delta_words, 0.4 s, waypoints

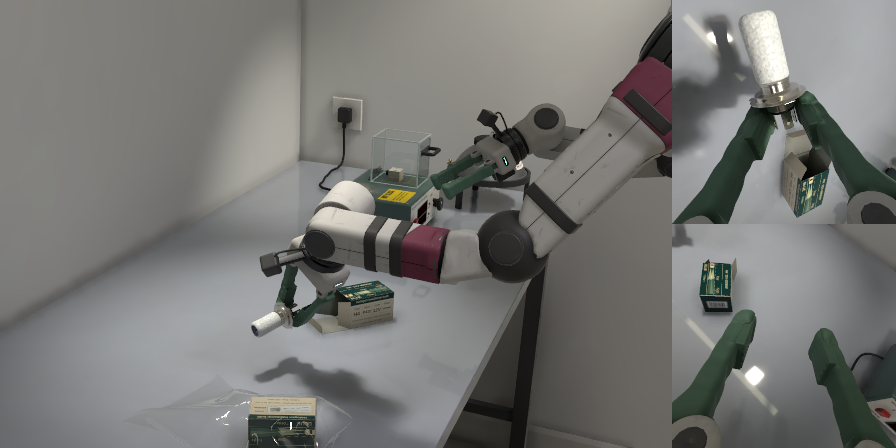R 211 460 1500, -85 49 -20, -22 3 98, 48. L -47 561 1181, -34 87 37, -65 -50 58, 20. Camera 650, 1 34 94, 100 -3 0

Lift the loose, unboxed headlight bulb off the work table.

R left 50 up 18 near 102 tipnear 12 ccw 2 tipright 22 L right 106 up 48 away 55 tipaway 8 cw 22 tipleft 11 close 19
